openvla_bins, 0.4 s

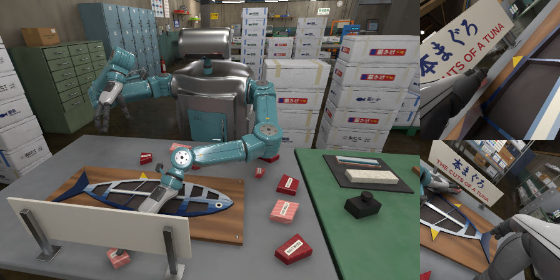R -332 -64 757, 2 88 47, -37 45 -81, 96, tips 15 -12 123, 21 106 124, 4 106 125. L -171 260 600, -14 96 25, 47 -16 87, 33, tips 55 -104 75, 28 -147 90, 4 -156 99. Base. Camera 492, -2 -88 -48

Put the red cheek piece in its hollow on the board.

128 128 128 128 128 128 255 128 128 128 128 128 128 128 128 128 144 126 129 131 175 150 75 128 128 128 127 130 133 128 129 129 128 128 128
